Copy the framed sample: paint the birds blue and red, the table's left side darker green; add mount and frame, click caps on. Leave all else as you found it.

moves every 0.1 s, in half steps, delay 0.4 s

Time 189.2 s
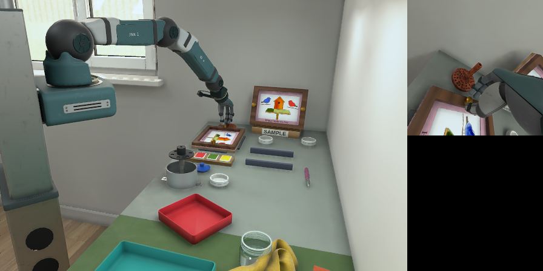C520 R526613615500600500562499579018t515530624i524563626m507563626e466509534

Rt500505500i500495500m500495500
R500502500t500505500
R500504500t500502499i500497499m500498499
R500508500t500506498i499496498m499496498
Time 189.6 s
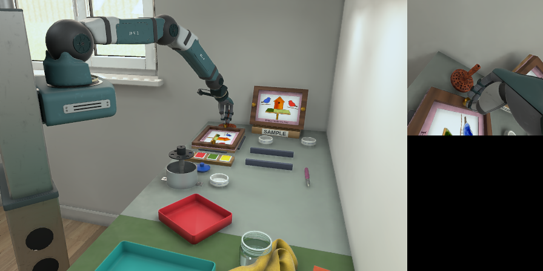C520 R526612615500600500562499579004t515536625i524556626m507555626e466508533

R500510500t501510496i498494498m499495497
R500512500t501507498i499497499m499496498
R501514498t500504499i500498499m500499499
R499518497t501506498i499497498m500498499
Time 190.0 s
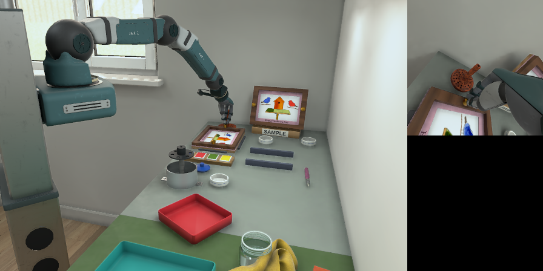C520 R526612615500600500562499579000t515541625i524551626m507551626e466509534

R499522497t501513495i499495497m500496498
R499524497t502515494i498493497m499493498
R499528497t501510497i499496499m500496500
R499532497t501507498i499499499m500498500
